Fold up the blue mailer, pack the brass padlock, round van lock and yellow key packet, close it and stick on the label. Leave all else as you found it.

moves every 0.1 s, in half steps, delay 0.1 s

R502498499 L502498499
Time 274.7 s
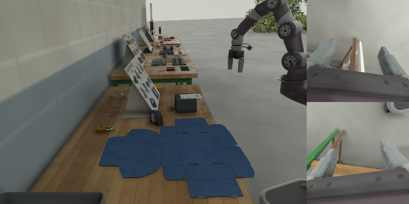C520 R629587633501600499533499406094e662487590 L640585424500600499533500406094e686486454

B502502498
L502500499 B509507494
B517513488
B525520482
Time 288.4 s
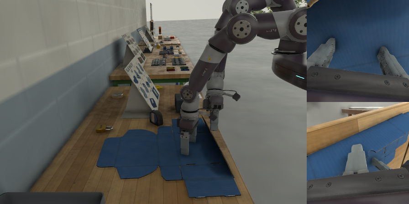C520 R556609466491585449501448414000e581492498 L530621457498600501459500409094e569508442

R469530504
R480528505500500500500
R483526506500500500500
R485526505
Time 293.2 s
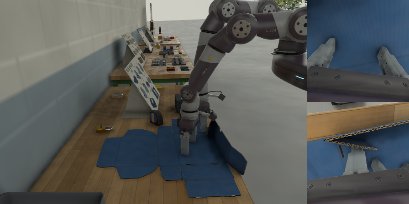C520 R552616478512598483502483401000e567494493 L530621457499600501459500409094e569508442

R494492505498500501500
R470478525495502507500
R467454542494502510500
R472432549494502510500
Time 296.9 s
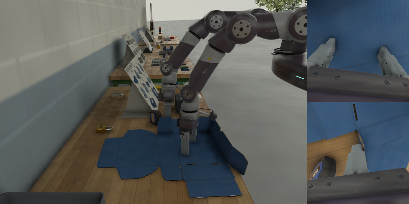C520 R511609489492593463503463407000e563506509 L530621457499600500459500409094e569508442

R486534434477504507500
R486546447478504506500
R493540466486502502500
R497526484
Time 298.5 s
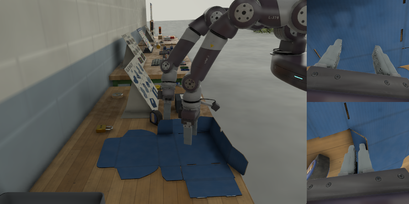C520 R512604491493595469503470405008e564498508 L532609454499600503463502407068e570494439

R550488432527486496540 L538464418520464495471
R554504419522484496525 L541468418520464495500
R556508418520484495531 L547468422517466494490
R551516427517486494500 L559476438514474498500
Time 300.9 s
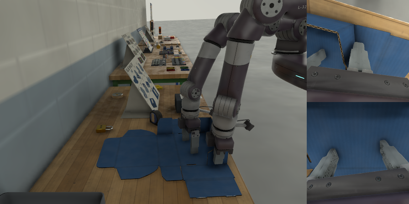C520 R533622460501600500520500402092e569508475 L548615426503597523502523403000e567494415

L522496565491502486500
L527498543496502491500
L518498520498500496500
L494490496501498502500
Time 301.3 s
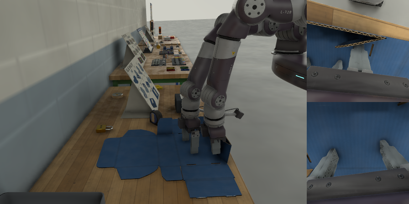C520 R533622460501600500520500402092e569508475 L553615438512598517502517401000e568493425

L473478475505498506500
L469454457509498509500
L472432451507498510500
L476426454502498508500
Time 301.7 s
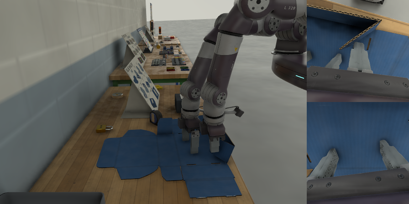C520 R533622460501600500520500402092e569508475 L547608431507598521503521402000e569485417

L471434458498500505500
L451462448491500504500
L431492435487498504500
L422514433484498503500
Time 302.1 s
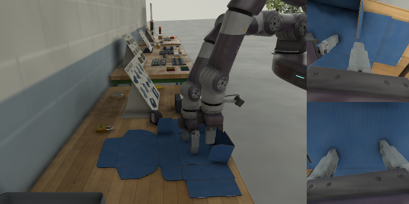C520 R533622460500600500520500402092e569508475 L541596422502598519502519402000e571479412

L422528440484500503500
L426544447484500503500
L430558456483500501500
L444568467486500502500
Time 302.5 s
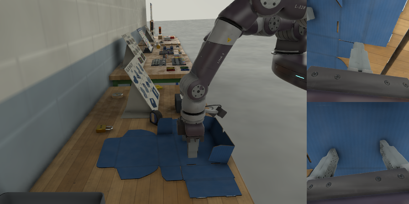C520 R533622460501600500520500402092e569508475 L522604407501600507503507400000e565496407

L460572477490500503500
L480566485
L492556493496500502500
L499540498
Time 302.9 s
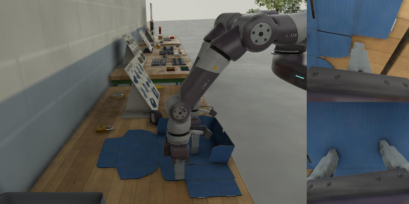C520 R533622460501600500520500402092e569508475 L515618402501600501503501400000e563514406

L501524502
hold
L501510502
hold
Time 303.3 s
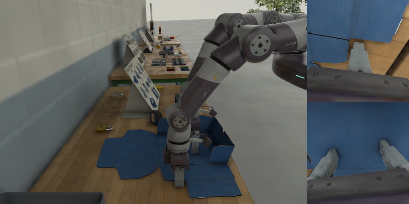C520 R533622460500600500520500402092e569508475 L515622402500600500503500400000e563516406

L501510502500500500500
hold
hold
R501516502 L501508506
L500506513
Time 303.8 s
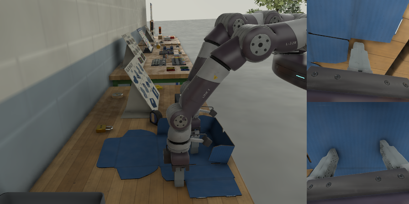C520 R533622460500600500520500402092e569508476 L515622402499600500503500400000e563515406

L499504521
L501502521
L502498514
L500492509502500499500
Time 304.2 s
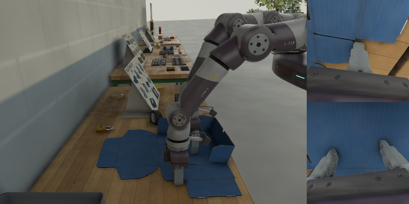C520 R533622460501600500520500402092e569508476 L515622405500600500503500400000e563515408

L500480509507500501500
L500468513514500502500
L500460518523500502500
L500456527529500504500
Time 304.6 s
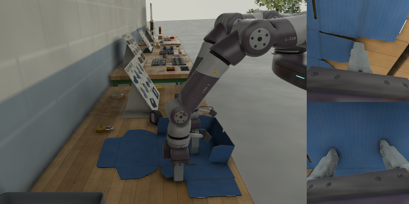C520 R533622460501600500520500402092e569508476 L514616406498600507503507400000e563509406

L499464545529500506500
L496474566530500508500
R503516501498500501503 L492486581529498506500
L483484581526496508500
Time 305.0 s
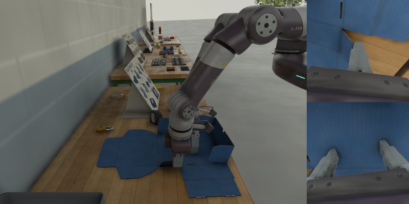C520 R533622460501600500520500402091e569508475 L514609417493596529503529404000e564504406

L482496579524496508500
L482512577524498508500
L480534565524498508500
L482546551521498508500
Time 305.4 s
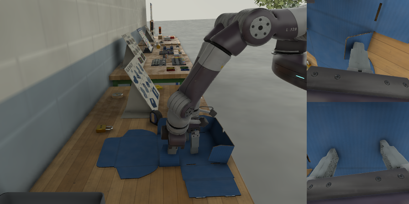C520 R533622460500600500520500402092e569508475 L510609432488590543503543410000e564507409

L489538532513498505500
L497524517
L499512507
hold
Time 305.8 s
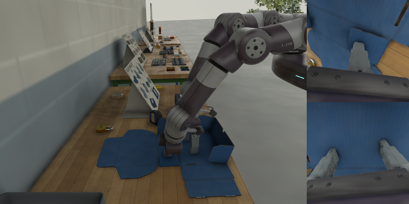C520 R533622460500600500520500402092e569508475 L508617439485584552502552415000e563518411

L500500500
hold
L502498499
L502482490496500500500
L506464480490502498500
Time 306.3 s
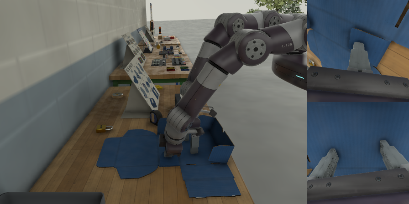C520 R533622460500600500520500402092e569508475 L508617439485584551502552415000e563516411

L510456464487502495500
L513460452484504494500
L511472444479512497500
L504482443475520499500
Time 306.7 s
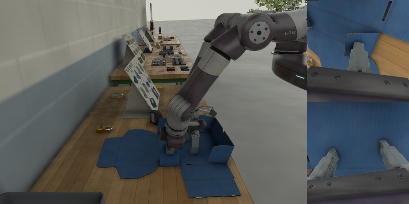C520 R533622460500600500520500402092e569508475 L510608430488590542501543410000e564505408

L486488460475536508500
L470492479474552515500
L464494489473558517500
L464494490474560519500
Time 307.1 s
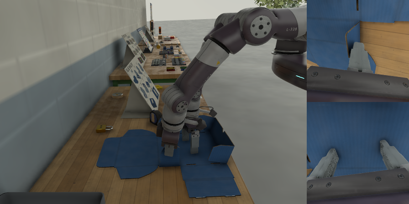C520 R533622460500600500520500402092e569508475 L507606423491595529475526407000e564505409

L467496496476562518500
L471500499476562516500
L471502500479562517500
L475504503481562516500
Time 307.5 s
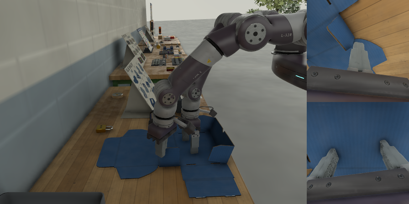C520 R533622460500600500520500402092e569508475 L499606421488598514429502430000e563511413

L476506505480562514500
L477508509480562514500
L487516515477562513500
L499522521477556511500
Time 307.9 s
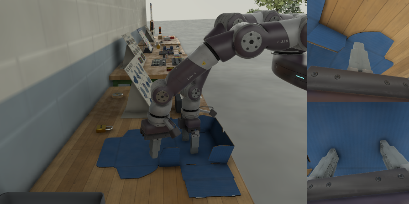C520 R533622460500600500520500402092e569508475 L495607422484598507407487467000e563515416

L513518518483538506500
L527506509490516503500
L530488503496504500500
L532474502500500496500
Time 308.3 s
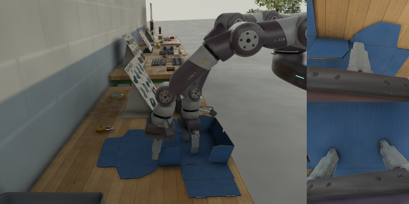C520 R533622460500600500520500402092e569508475 L498610425480598499402480498000e564510421

L537466502501500493500
L545464501500500491500
L558468501500500487500
L567474501501500484500
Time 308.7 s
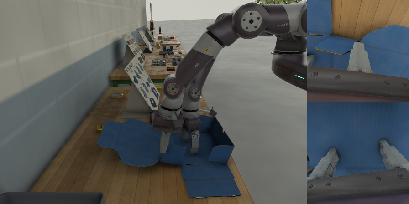C520 R533622460500600500520500402092e569508475 L506603426484599500401484498000e566497421

L572486501500500482500
L572498501499500483500
L572512501499500485500
L567520501501500484523
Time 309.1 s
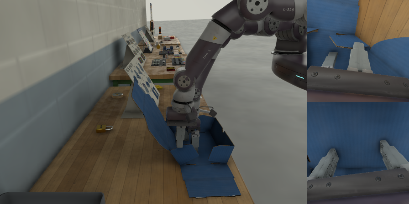C520 R533622460500600500520500402092e569508475 L519600426494600500400494498000e568491421

L552512502501500479500
L537500502499500474533
L529496501500500471500
R502516504500500500500 L529500501500500473524
